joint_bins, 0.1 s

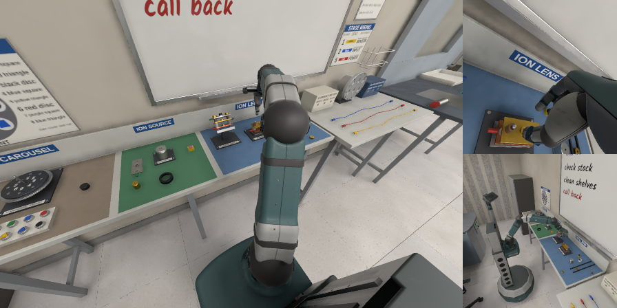R joints 31 26 71 45 -2, 624 -329 164, -1 -2 -100, 87 -50 0, 18, tips 15 24 125, 15 71 126, 7 43 73. Torso joints 460. Base. Head -27 44. Camera 13 135 566, 64 -33 -69, -46 -89 0

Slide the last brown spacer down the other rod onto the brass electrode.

128 128 128 128 128 48 128 128 128 128 128 128 128 128 128 128 128 128 127 128 128
